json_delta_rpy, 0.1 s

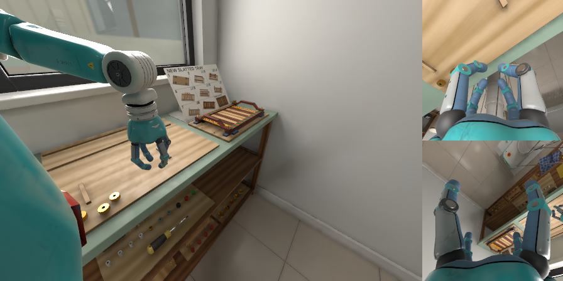R 443 -61 395, 0 0 -100, 0 100 0, 126, tips 0 -73 123, 72 0 123, 0 72 123, -72 0 123. L 258 363 88, -1 0 -100, 99 14 -1, 30, tips 0 22 123, 22 0 123, 0 -22 123, -22 0 123. Base. Head 42 32. Camera 142 60 331, 63 57 -53, 67 -74 0

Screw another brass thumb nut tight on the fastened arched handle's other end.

{"left": {"grip": 0.25}, "base": {"forward": -20.8, "left": 0.0, "turn_left": 0.0}}
